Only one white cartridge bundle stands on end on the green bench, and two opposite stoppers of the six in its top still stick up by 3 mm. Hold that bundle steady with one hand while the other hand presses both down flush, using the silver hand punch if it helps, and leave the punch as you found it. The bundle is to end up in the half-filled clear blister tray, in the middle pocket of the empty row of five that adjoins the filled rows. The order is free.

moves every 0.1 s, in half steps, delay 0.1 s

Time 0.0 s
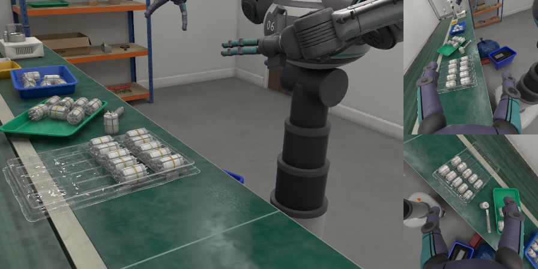C523 R479538522466578447406470516083t500450596i508549597m492549597e526476510 L522544446448537577585532541083t500550596i508451597m492451597e595507402

hold
R500504500 L500504500
R500518500e500518500 L500518500e500518500
R500536500e500536500 L500536500e500536500
R500548500e498546500 L500548500e500546500
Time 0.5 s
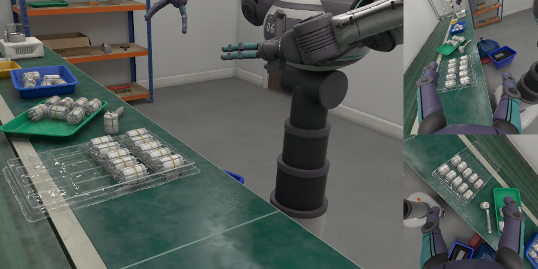C523 R478541522466578447406470516083t500450596i508549597m492549597e525477511 L522547446448537577585533541083t500550596i508451597m492451597e595508402

R500552500e494544501 L500552500e498548499
R500548500e496542501 L500546500e500546498
R500540502e500542500 L500540500e500542500
R500528502e508540498 L500530500e503536503
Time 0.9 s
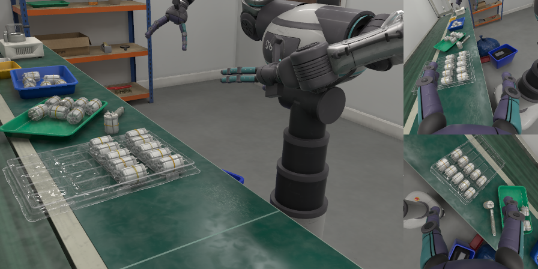C523 R478552522466578447406470516083t500450596i508549597m492549597e525487511 L522557446448537577585533541083t500550596i508451597m492451597e594519402

R500514500e510526498 Le503520503
hold
hold
hold
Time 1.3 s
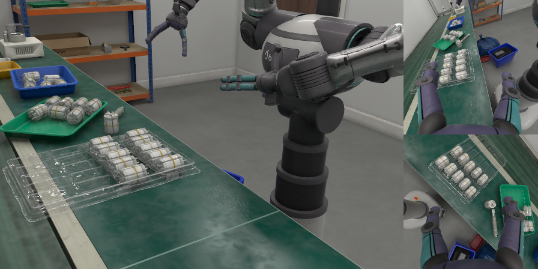C523 R478555522466578447406470516083t500450596i508549597m492549597e526492510 L522560446448537577585533541083t500550596i508451597m492451597e595523402

hold
R481512505494508501500 L496506491495494495500
R457524511489520505500 L489514482489488490500
R438540517485530506500 L483520473486482487500
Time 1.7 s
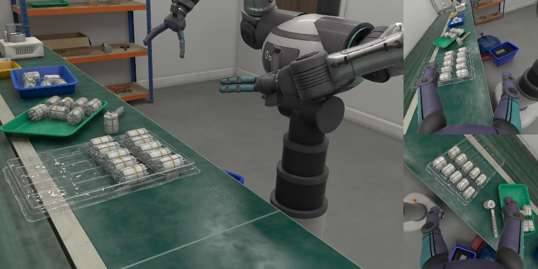C523 R476556523463576447407470521083t500450596i508549597m492549597e524492511 L522561444447540575584532543083t500550596i508451597m492451597e595523402

R433550521479538507500t500502500i500498500m500498500 L479524466482478484500
R443556518475544508500t500503500i500499500m500499500 L478524462479476482500
R456556515476546510500t500511504i500491503m500491503 L476524463481474482500
R470556512476546510500t500501500i500499500m500499500 L479524464482474484500
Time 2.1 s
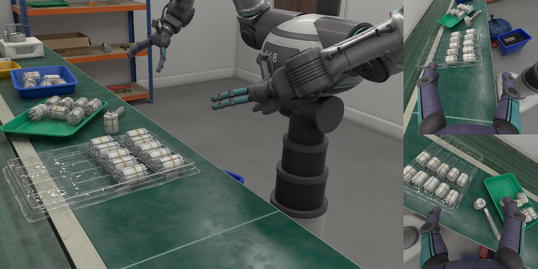C523 R462567526444565449419471551083t500453596i508547597m492547597e510496518 L517566437442555559580528553083t500550596i508451597m492451597e591517405

R482558509475546508500t500502499i500497499m500497499 L478526462480476484500
R493558506475546508500t500503498i500496499m500496499e443548512 L479526464479476482500
R501558504476546510500t500503499i500497499m500497499e444556508 L477526465481476482500
R504558501476546510500t500505499i500495499m500495499e447562511 L476524463481476482500
